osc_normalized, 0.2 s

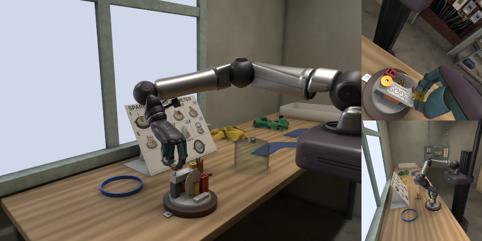R 433 316 136, -2 1 -100, -100 5 2, 15, tips 15 31 124, 24 60 125, 6 62 125, -10 42 56, -22 42 51. Base. Camera -126 844 439, 69 -69 -21, -71 -71 -2

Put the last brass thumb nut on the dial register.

[-0.001, -0.007, 0.000, 0.000, 0.000, 0.000, 0.99, 0.000, 0.000, 0.000, 0.000, 0.000, 0.000, 0.000, 0.000, 0.000, 0.000, 0.000, 0.000, 0.000, 0.000, 0.000, 0.000, 0.000, 0.000]
